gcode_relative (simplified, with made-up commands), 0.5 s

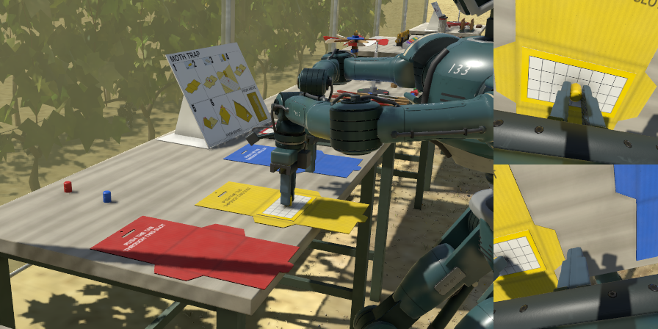R 342 -212 52, -1 -1 -100, -50 -87 1, 0. L 418 -83 22, 0 -1 -100, -49 -87 1, 17. Base. Camera 642 1180 503, -10 -95 -30, -100 10 2

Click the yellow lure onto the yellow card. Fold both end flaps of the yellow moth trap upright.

T1 G91 G1 X2.6 Y3.1 Z-12.7
T2 G91 G1 X-0.8 Y-0.4 Z0.1 A0.1 B0.0 C-0.2 S31.0
